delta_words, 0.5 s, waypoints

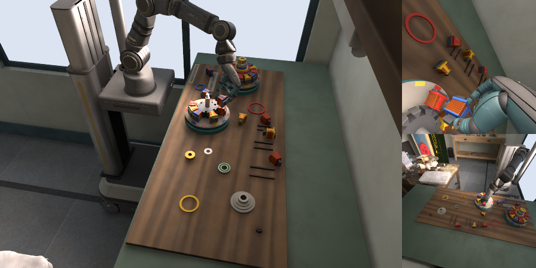R 76 628 832, -46 86 -22, 77 26 -58, 17, tips 13 18 104, 12 58 105, 5 37 53. Base. Camera 765, 0 69 72, 100 0 0

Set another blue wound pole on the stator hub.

R left 9 down 13 near 10 tipnear 1 cw 3 tipleft 1 close 15t501517496i502485496m500500500
